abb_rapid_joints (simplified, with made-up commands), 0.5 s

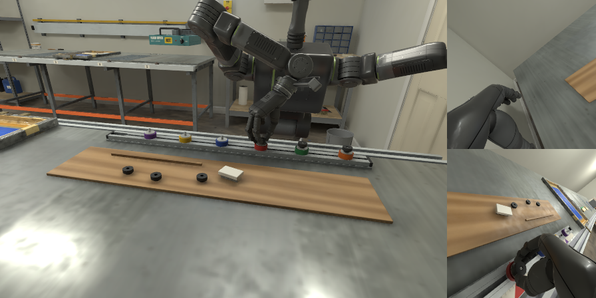R joints 136 12 -115 110 -86 95 -34, 474 -73 46, 0 0 -100, 55 -84 0, 16, tips 9 32 123, 24 59 124, 7 67 126, -10 40 58, -21 40 53. L joints 137 60 -71 86 87 -105 25, 505 384 332, 0 0 -100, -100 0 0, 96, tips 15 12 123, 21 -106 124, 4 -106 125, -13 -107 122, -28 -104 102. Torso joints 133. Base. Camera 1186 -52 337, -89 -17 -42, -20 98 2
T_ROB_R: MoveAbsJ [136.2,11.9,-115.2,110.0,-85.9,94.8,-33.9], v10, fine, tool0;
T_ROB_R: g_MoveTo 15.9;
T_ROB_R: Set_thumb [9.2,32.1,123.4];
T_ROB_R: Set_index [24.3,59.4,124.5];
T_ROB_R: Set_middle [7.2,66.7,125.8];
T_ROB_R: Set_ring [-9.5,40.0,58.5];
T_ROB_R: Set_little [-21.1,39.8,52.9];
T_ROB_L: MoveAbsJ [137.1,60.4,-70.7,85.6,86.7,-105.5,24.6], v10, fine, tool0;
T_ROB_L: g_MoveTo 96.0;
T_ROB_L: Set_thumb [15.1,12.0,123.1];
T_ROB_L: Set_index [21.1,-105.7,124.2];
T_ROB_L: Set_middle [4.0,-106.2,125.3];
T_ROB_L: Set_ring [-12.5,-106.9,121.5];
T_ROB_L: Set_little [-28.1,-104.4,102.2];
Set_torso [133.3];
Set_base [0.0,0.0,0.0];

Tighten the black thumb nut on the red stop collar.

T_ROB_R: MoveAbsJ [135.5,10.7,-115.1,107.7,-83.1,96.8,-29.6], v20, fine, tool0;
T_ROB_R: g_MoveTo 0.4;
T_ROB_R: Set_thumb [24.1,58.6,113.2];
T_ROB_R: Set_index [21.8,50.6,121.4];
T_ROB_R: Set_middle [5.5,49.2,118.2];
T_ROB_R: Set_ring [-10.1,41.5,56.2];
T_ROB_R: Set_little [-21.4,41.6,50.9];
T_ROB_L: MoveAbsJ [137.1,60.4,-70.7,85.7,86.8,-105.5,24.7], v10, fine, tool0;
Set_base [-0.1,-0.1,0.0];
